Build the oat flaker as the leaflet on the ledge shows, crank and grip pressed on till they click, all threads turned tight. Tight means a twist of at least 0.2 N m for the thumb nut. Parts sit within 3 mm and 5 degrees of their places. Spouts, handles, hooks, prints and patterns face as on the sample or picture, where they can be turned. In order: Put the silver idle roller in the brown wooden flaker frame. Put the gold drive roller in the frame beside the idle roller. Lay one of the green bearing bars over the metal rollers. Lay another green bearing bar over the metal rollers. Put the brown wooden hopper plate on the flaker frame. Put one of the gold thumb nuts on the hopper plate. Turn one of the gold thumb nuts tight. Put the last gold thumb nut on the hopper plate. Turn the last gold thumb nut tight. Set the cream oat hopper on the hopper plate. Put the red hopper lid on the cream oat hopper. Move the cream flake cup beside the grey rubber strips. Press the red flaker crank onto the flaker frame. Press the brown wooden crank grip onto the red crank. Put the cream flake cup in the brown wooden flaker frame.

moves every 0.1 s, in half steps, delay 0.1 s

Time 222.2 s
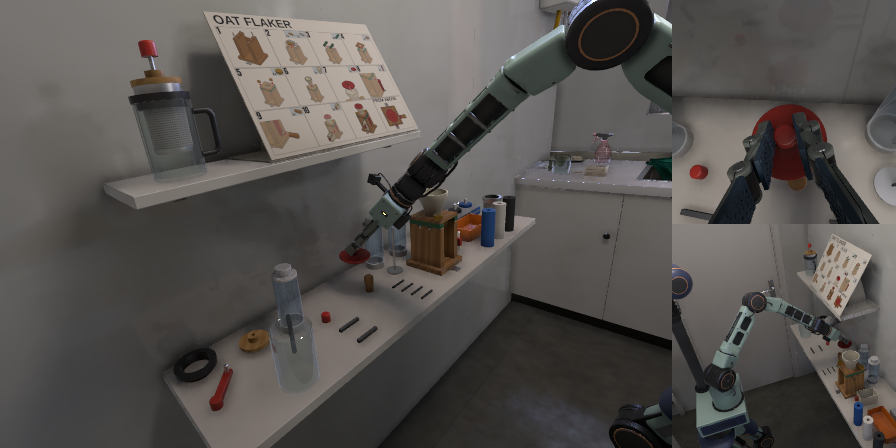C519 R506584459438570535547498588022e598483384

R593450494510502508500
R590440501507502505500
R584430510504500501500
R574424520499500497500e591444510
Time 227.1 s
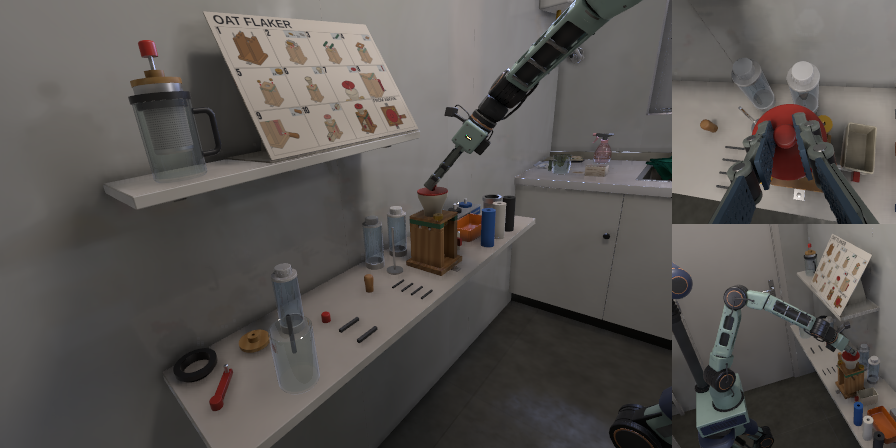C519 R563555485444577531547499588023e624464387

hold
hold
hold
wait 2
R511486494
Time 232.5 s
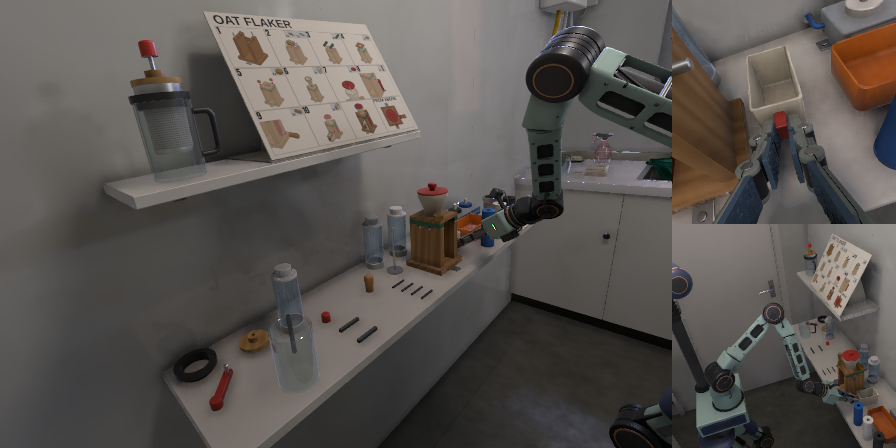C519 R588607496451558565580500560011e598494407

R536454446496504494500e526438450
R542460426490510487500e535424428
R543468418483514478500e552416411
R540474410478518474500e554424396
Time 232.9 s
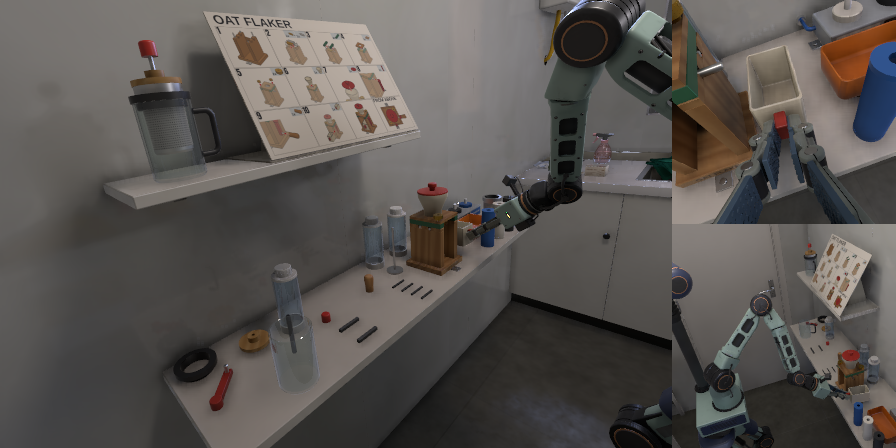C519 R595598485457563565582498557011e605480397

R532480407477520476500e547440392
R512486404480518479500e538458397
R490490399481512482500e537468407
R460496405487504489500e518486417
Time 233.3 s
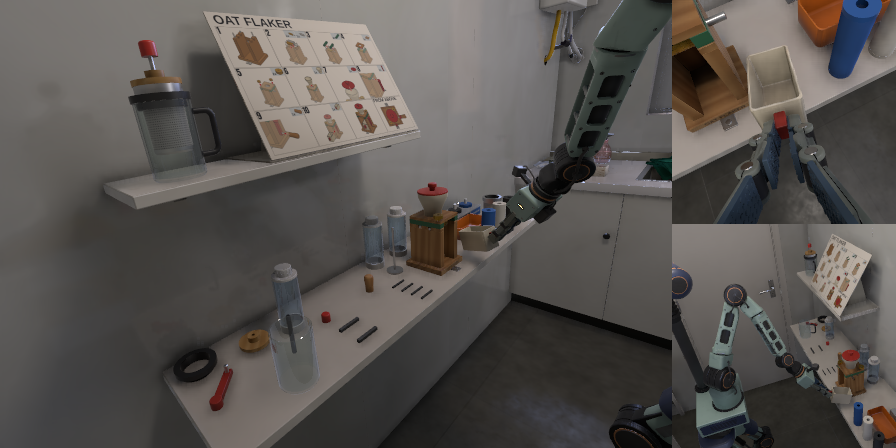C519 R601593464477578558588492547011e615466374

R433502418496498499500e496506423
R418506425500494504500e476524413
R414508430503490508500e466538405
R408510438507488509500
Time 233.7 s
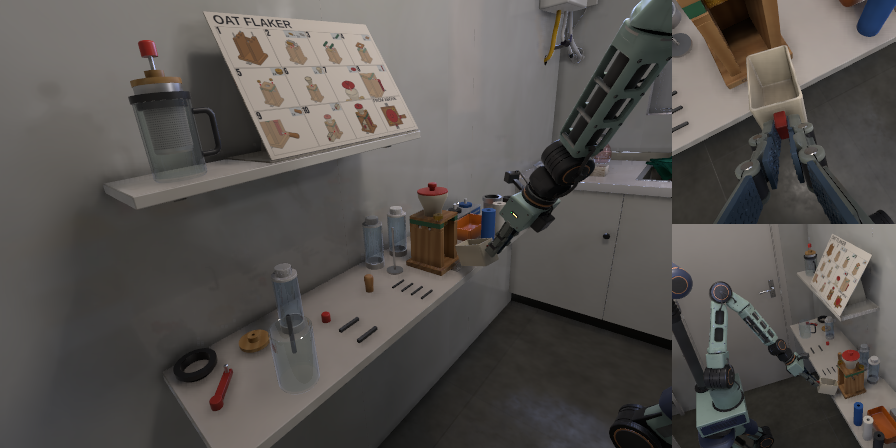C519 R588593445479582553588492547011e615467356

R405512446510488513500
R401512452510486513500e462576401
R398512458512486513500e463588402
R397514462512488513500e468594408
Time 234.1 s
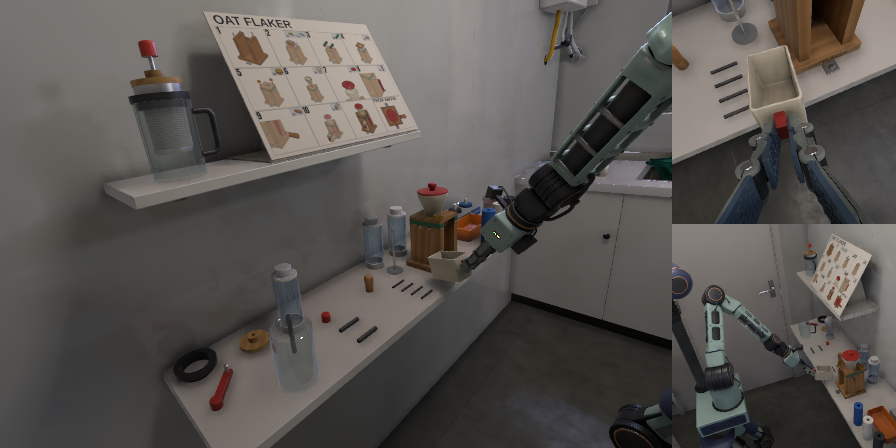C519 R567596433468576556584495554011e607480334

R394516463511488515500e472602414
R396518463509486514500e479606423
R397520466510486513500e483606435
R401522467510488513500e487608445
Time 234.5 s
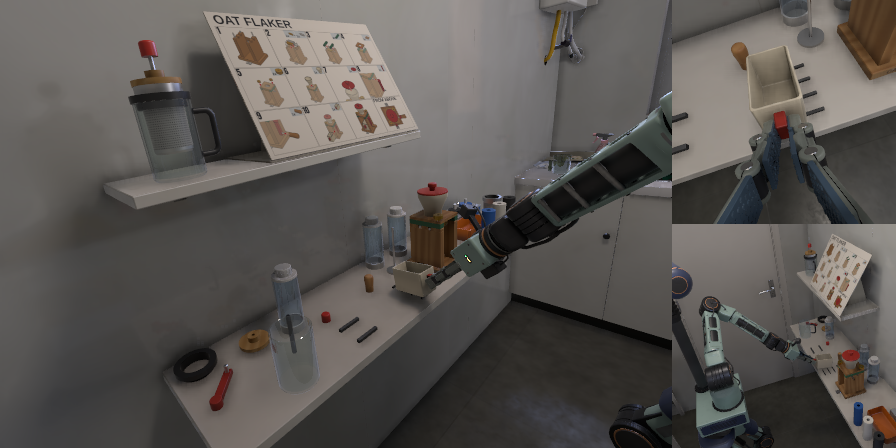C519 R544599424456568558579498562011e601501317

R410526471510490513500e490608453
R435526479507492509500e494594465
R459522488504494506500e498566478
R481512495e500534489
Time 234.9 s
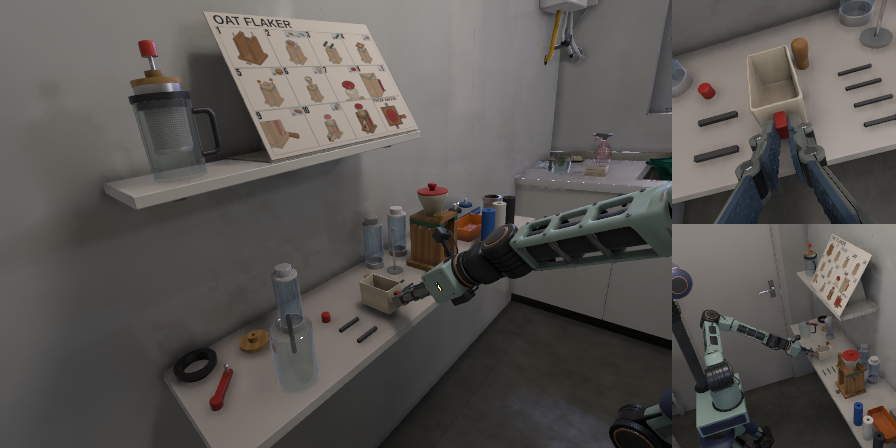C519 R525605418446560559574500567011e598522307

hold
R500500500
hold
hold
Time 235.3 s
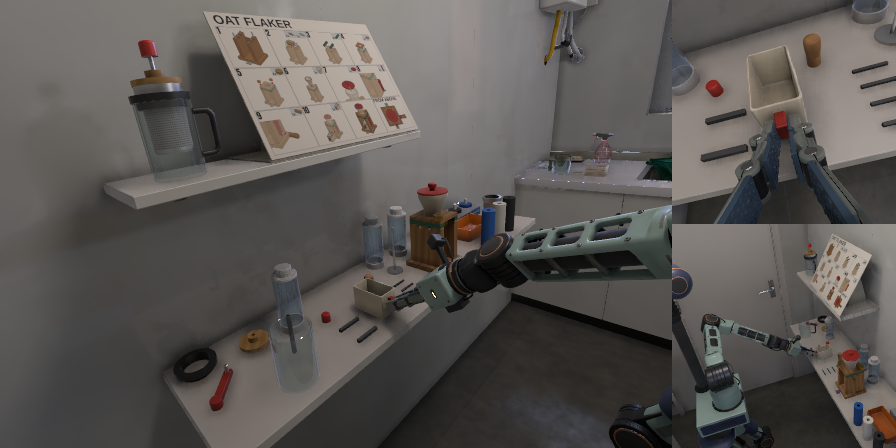C519 R523607417445559559573500568011e598526306

hold
R502502501502500501500
R502506501
R500508500
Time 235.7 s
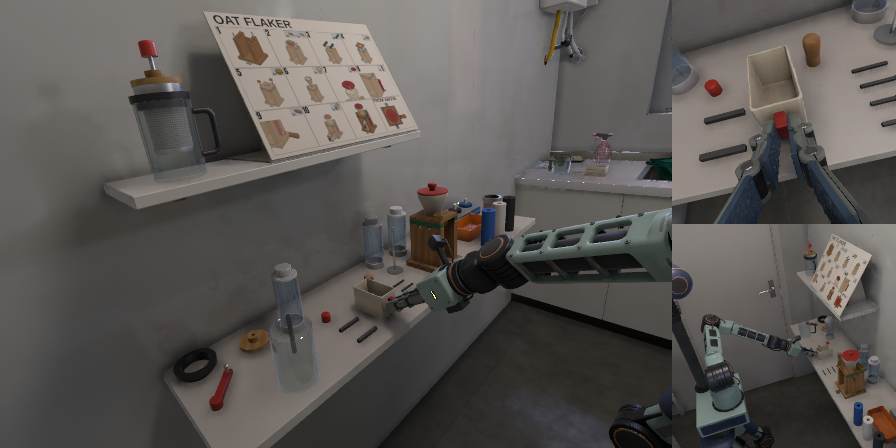C519 R523607417445559559573500568011e598527306

R499510502502502501500e500524496
R501512503e504530489
R502512501e503528493
R500500500e499488502
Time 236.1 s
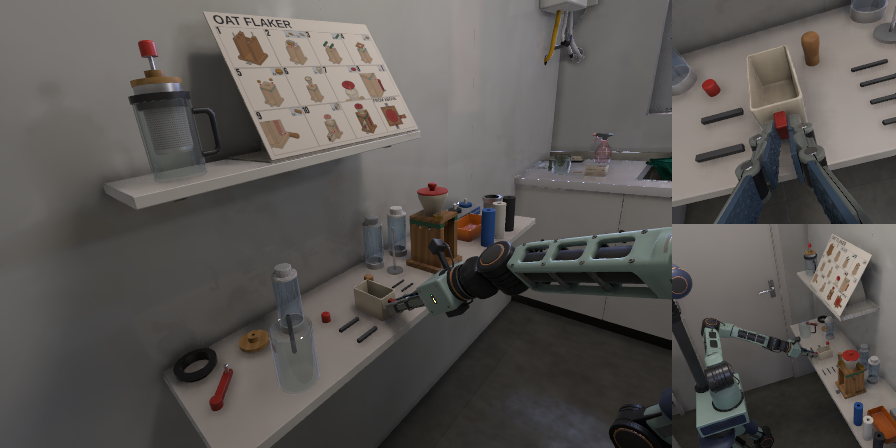C519 R523609417444557560574500568011e599532304

hold
R500500500
hold
hold
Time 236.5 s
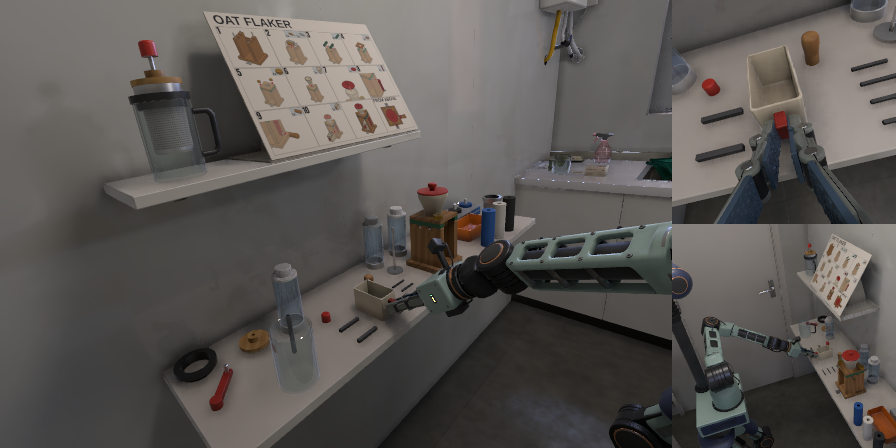C519 R523608417445558560574500568011e598531305

hold
R502500501498500499514
hold
hold
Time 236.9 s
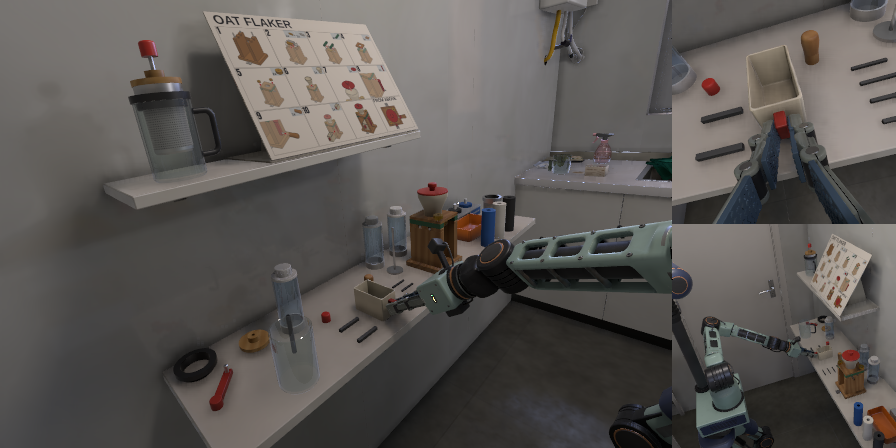C519 R523608417445559560574500568017e598531305

hold
hold
hold
R508490490
R517480479
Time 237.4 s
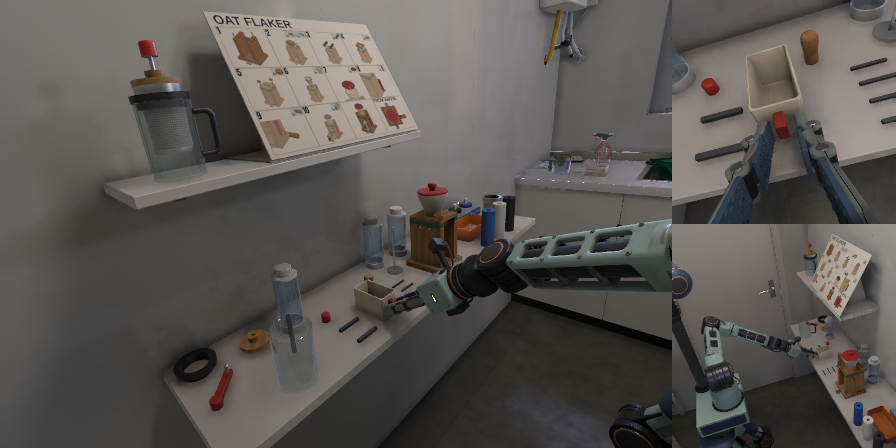C519 R523608417445559560574500568025e598530305

R521474468
R515474461501504498500
R492482445499512497500
R470490430495520496503
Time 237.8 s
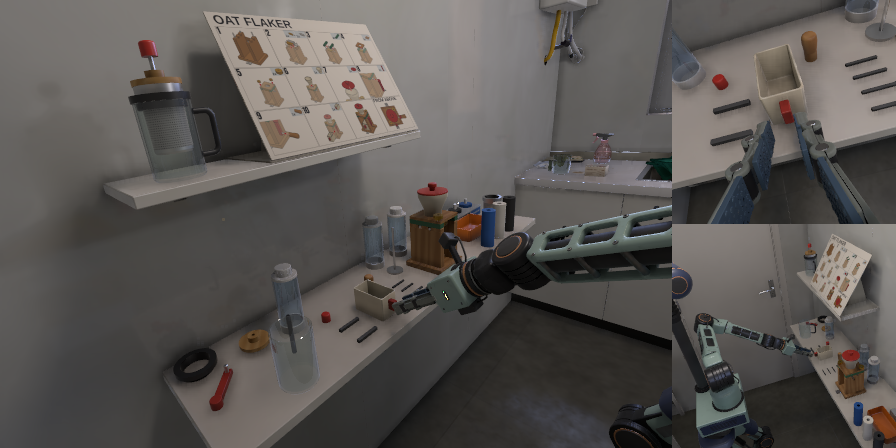C519 R527603409447559561575500566025e604523301

R452494421495522496500
R443496422496520499500
R441500421496518499500e470460559
R440504423497518497500e461482556
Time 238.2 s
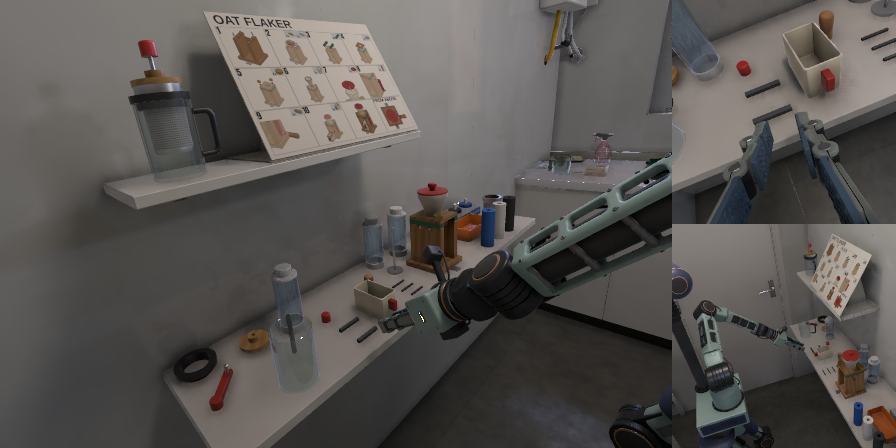C519 R516602392458562566584500554028e604503311

R439504425498518499500e457504550
R440508423498516499500e457526537
R440506423498512499503e458538531
R440504423498510499500e461550523
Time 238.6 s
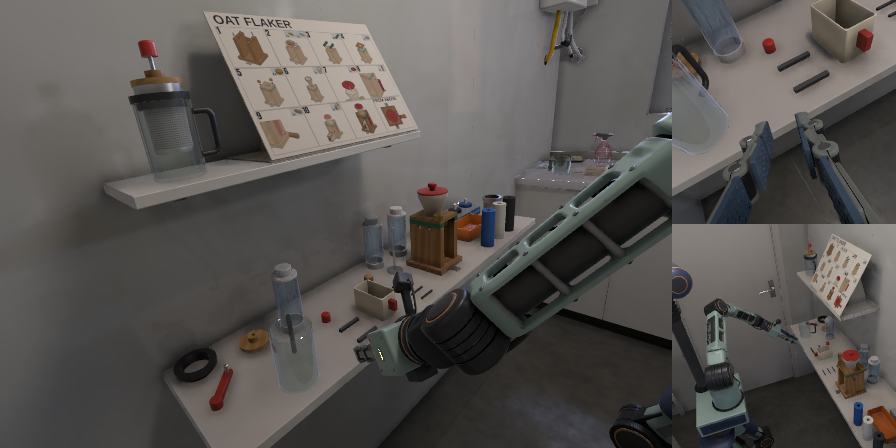C519 R502602375467563571591500542028e595503322

R442504428e464554520
R447504434
R457500451
R470500467
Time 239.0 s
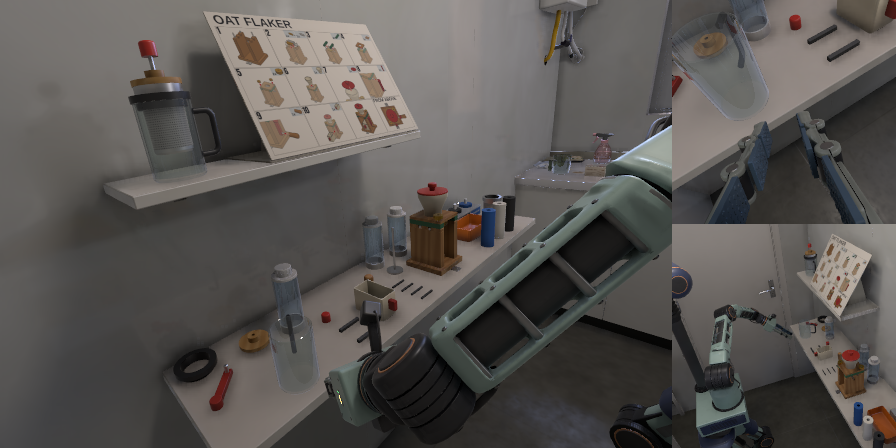C519 R490603360471563572592500538031e587515326

R485500483
hold
hold
hold
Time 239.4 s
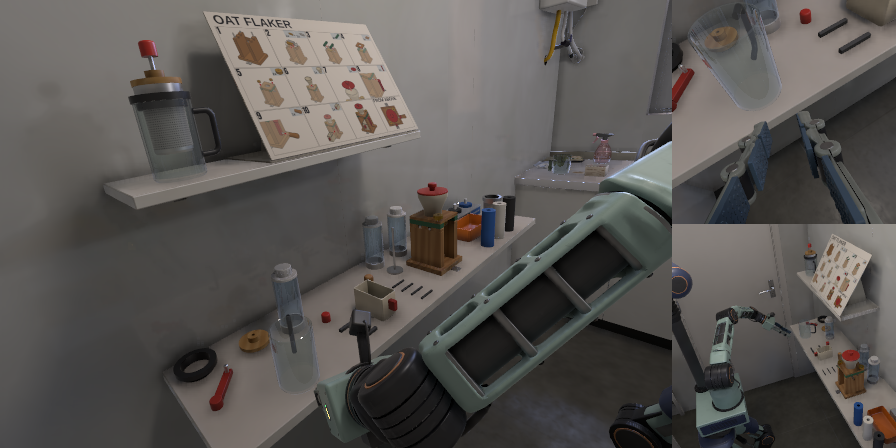C519 R488603357470563571592500539031e585521326

B502503500
B506509500
B511516500
R498502499 B516522500
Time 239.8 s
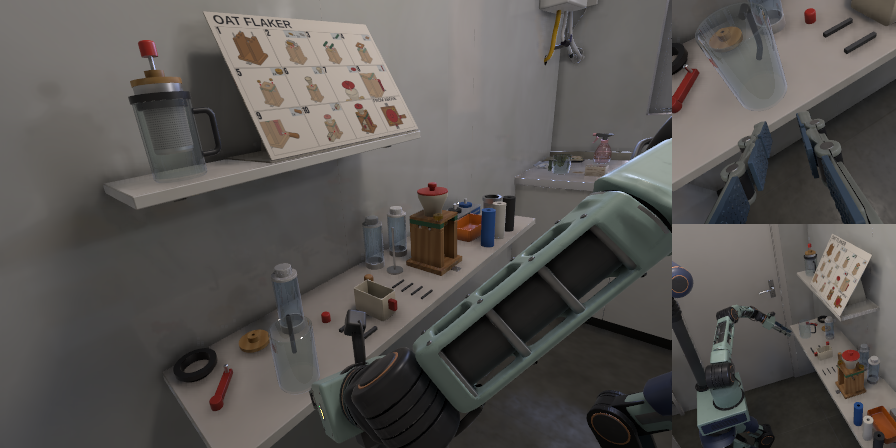C519 R485603357470563571592500539031e583520326

B519527500
B521530500
B523532500
B524534500
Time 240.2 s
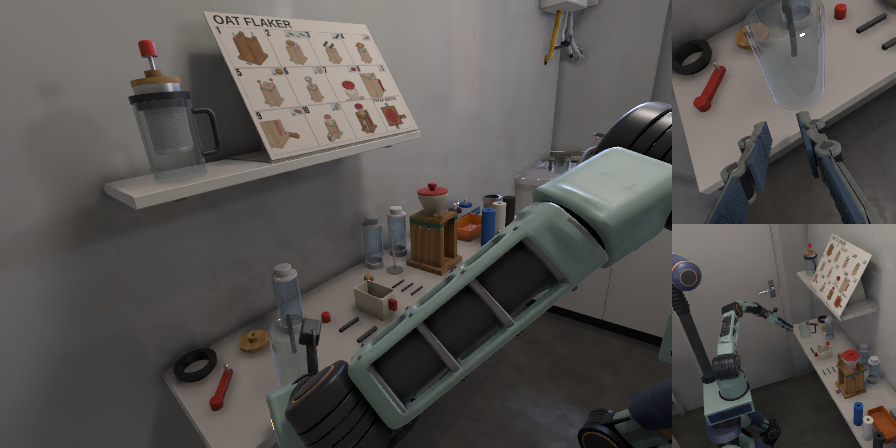C519 R470603355470563571592500539031e570520324

B524534500
B524533500
B522530500
B519527500
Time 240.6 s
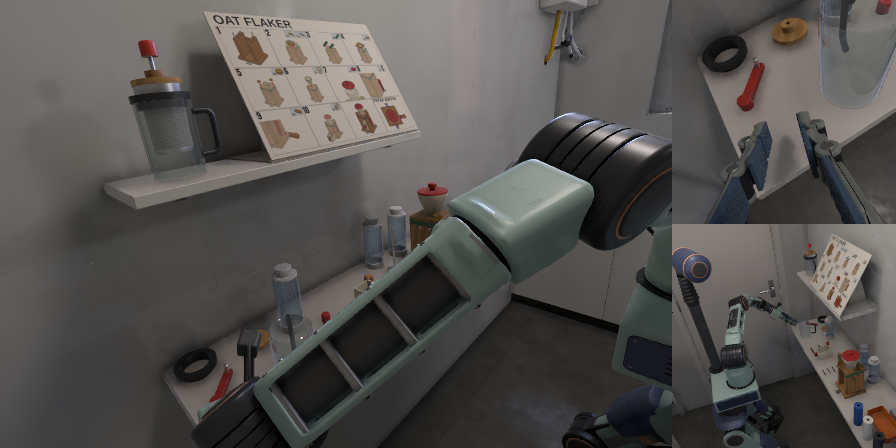C519 R452603353470563571592500539031e552520322

B515522500
B511516500
B507510500
hold
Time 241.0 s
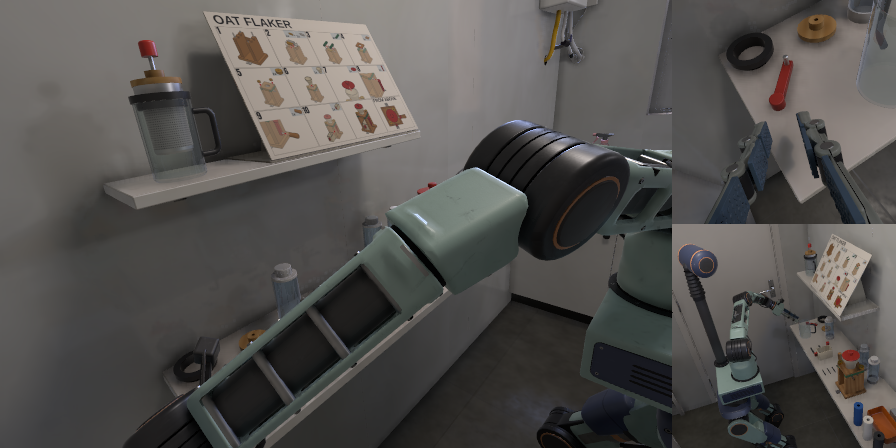C519 R441603351470563571592500539031e539520320

hold
hold
hold
hold
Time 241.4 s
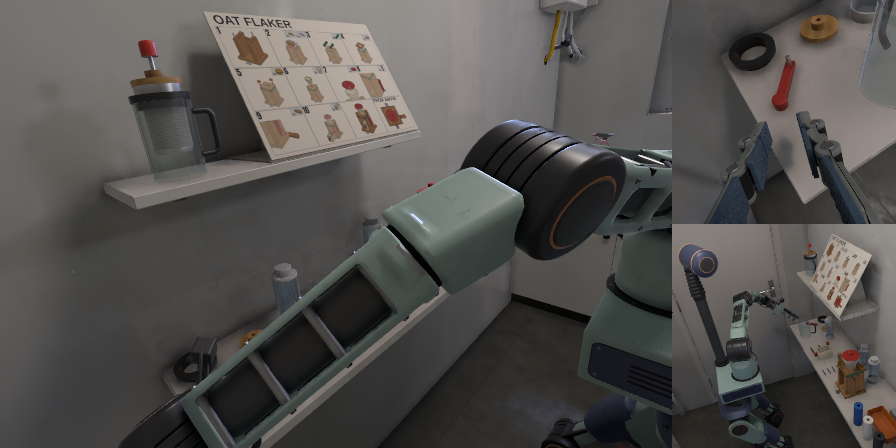C519 R441603351470563571592500539031e538520320

R487496512
R476494523498502499500
R474500528
R480506522e487512527
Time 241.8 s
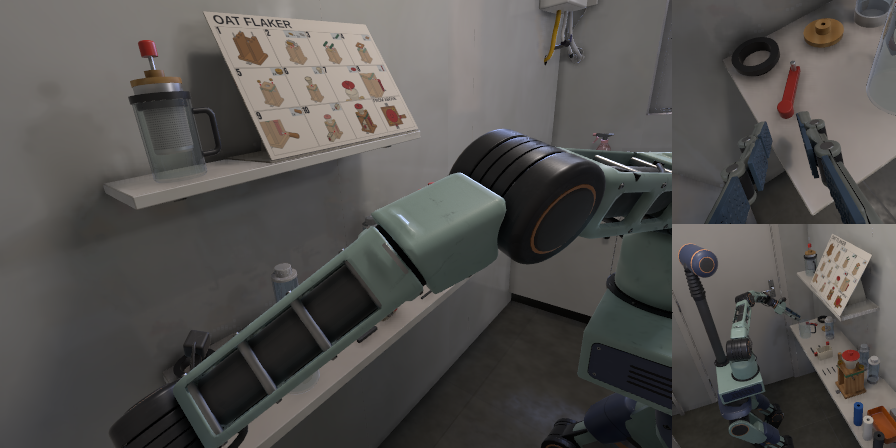C519 R437602354471564571592500538031e537522322

R490504513e493504519
Re500498506
hold
hold
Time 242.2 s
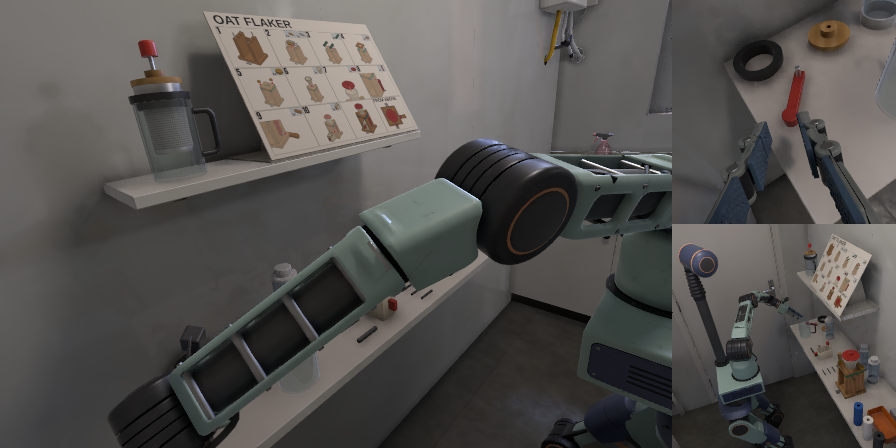C519 R435603357471564571592500538031e535524326

hold
hold
hold
R500502500
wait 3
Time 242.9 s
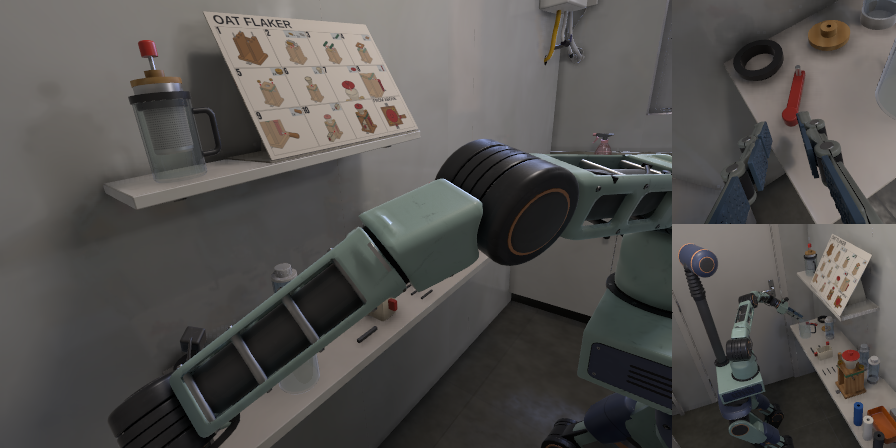C519 R435603357471564571592500538031e535524326

R499508513501498503500
R499520525501496503500
R498526533
R496526533500498500500
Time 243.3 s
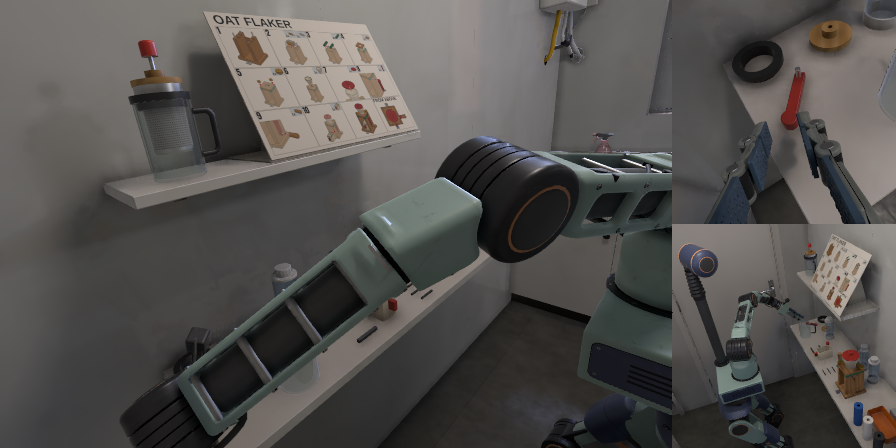C519 R435605360469563571592501539031e535523326

R493522528
R491520522
R491516518
R493512512
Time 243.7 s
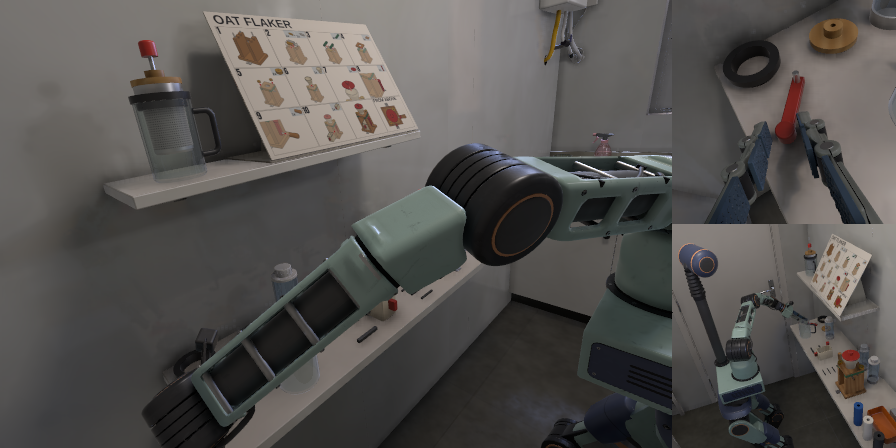C519 R434610366468563571592501540031e533526329

R497506507
R499502502
hold
R500500500500500500479
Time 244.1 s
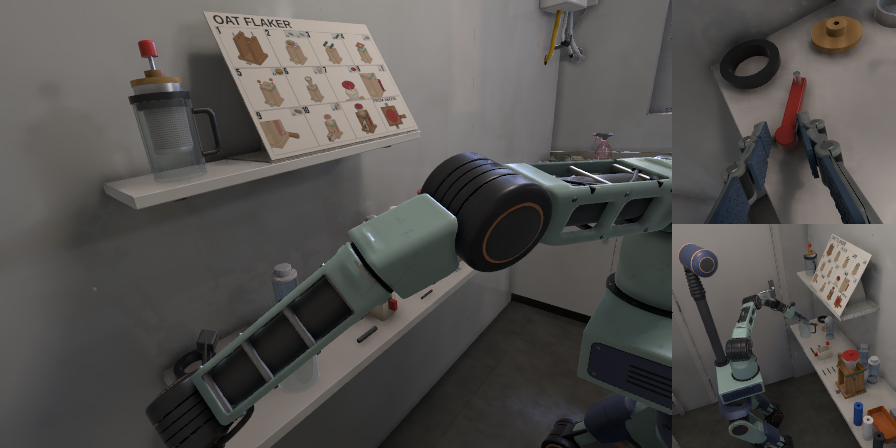C519 R433612368468563571592501540031e532528330

hold
R500500500
hold
hold
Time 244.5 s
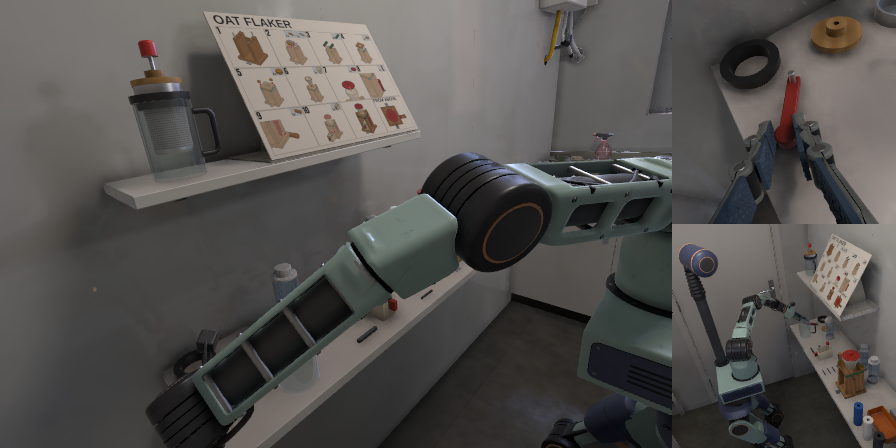C519 R433612368468563571592501540021e532528330

hold
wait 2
R501482496
R504464489
R516450470
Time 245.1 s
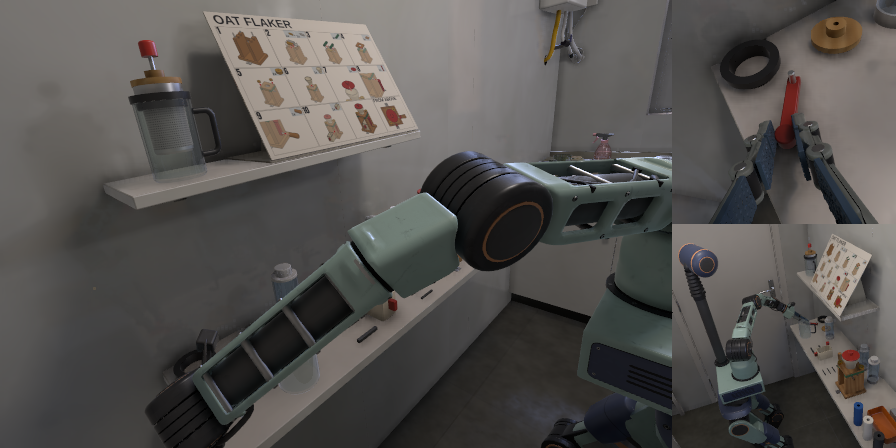C519 R433610367468563571591501540020e532526330

R527442459500496500500
R540426469499490502500
R551416490496484505500
R556424505487484510500e574368497
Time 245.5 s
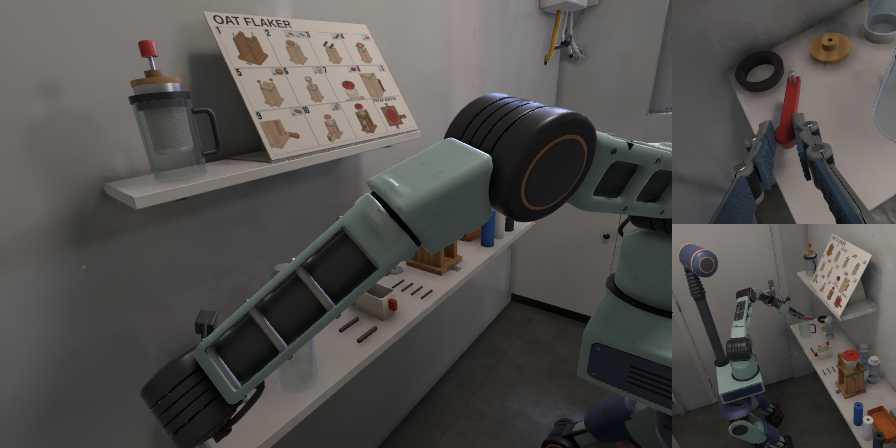C519 R439597361464563569590502544020e539511326

R551438512481486516500
R547448516474490522500
R546454520467492524500
R546456520464492525500
